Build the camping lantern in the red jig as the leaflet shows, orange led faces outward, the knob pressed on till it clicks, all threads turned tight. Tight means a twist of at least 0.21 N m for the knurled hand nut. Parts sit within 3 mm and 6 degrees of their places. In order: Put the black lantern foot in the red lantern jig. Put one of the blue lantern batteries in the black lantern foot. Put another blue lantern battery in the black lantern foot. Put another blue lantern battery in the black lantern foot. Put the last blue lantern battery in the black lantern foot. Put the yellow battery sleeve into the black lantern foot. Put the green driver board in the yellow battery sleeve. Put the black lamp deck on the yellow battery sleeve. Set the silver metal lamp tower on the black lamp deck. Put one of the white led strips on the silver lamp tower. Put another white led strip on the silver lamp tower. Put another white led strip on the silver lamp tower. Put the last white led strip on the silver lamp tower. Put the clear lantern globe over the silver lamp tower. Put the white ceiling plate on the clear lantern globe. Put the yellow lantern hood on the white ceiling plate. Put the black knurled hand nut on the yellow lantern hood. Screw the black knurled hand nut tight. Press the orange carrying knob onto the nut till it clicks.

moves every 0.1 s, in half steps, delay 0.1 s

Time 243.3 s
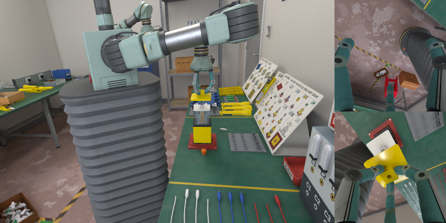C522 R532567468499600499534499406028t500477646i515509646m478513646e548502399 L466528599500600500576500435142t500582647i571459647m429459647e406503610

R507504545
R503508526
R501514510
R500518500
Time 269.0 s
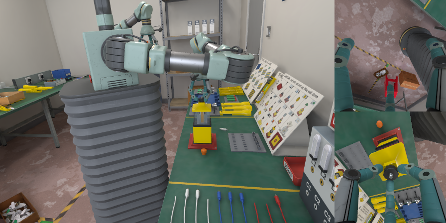C522 R533578475500600500442501581033t500475647i521513646m479512646e550533409 L466529599500600500576500435142t500582647i571459647m429459647e406503611

R498498496500348500500
R498498496500346502500m499501500
R498498496500346500500
R498498498500346500500
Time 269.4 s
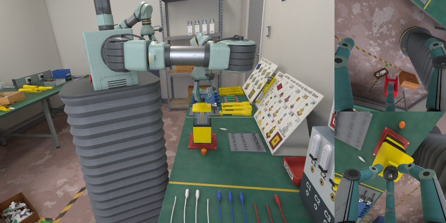C522 R533578475500600500400500507034t500475647i522513646m479512646e551525407 L466529599500600500576500435142t500582647i571459647m429459647e406503611

R498496498500346500500
R498496498500346500500
R498496498500346500500
R498498498500346500500
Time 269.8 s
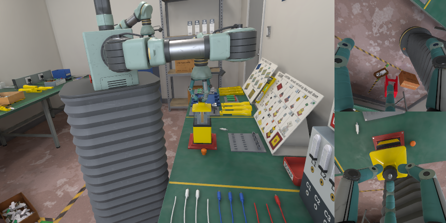C522 R533578475501600500431500427035t500475647i522513646m478513646e551517407 L466529599500600500576500435142t500582647i571459647m429459647e406503611

R498498498500346500500
R498498498500346500500
R498498498500348500500
R498498496500346500500
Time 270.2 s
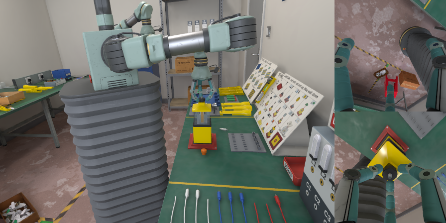C522 R533578475501600500513500401035t500475647i522513646m478513646e551510408 L466529599500600500576500435142t500582647i571459647m429459647e406503611

R498498496500346500500
R498496496500346500500
R500496498500346500500
R498498498500346500500
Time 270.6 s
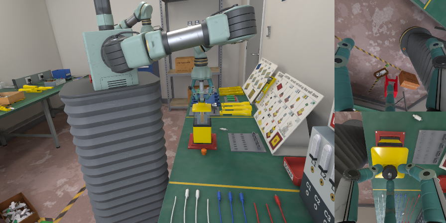C522 R533578475501600500585500447035t500475647i522513646m478513646e550503408 L466529599500600500576500435142t500582647i571459647m429459647e406503611

R498498498500346500500
R498498498500348500500
R498498498500358500500
R500498498500372500500
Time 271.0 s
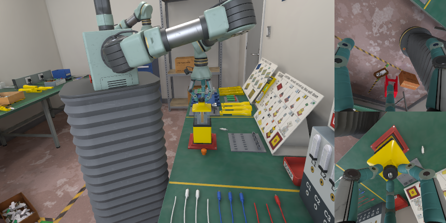C522 R533578475500600500595499531035t500475647i522513646m478513646e549498409 L466529599500600500576500435142t500582647i571459647m429459647e406503611

R498498498500408500500
R500498498500448500500
R498498496
hold
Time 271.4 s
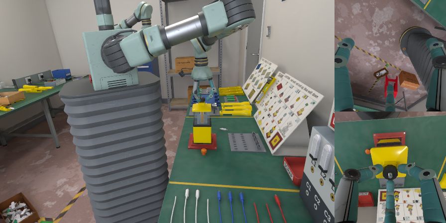C522 R533578475500600500568500573035t500475647i522513646m478513646e548495410 L466529599500600500576500435142t500582647i571459647m429459647e406503611

hold
hold
Rt500505500i497498500m504498500
hold
Rt500505500i496498500m504498500
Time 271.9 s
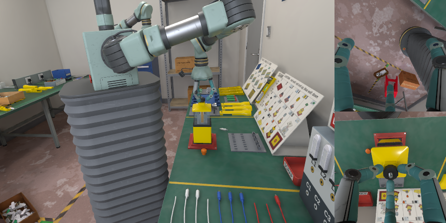C522 R533578475500600500568500574031t500477647i521512646m480512646e548495410 L466529599500600500576500435142t500582647i571459647m429459647e406503611

Rt500500499i501500500m504497500
Rt500503499i497498499m502498499
Rt500507497i493495497m506496497
R498498498500510500500i492495496
R498498498500540500500m506497497
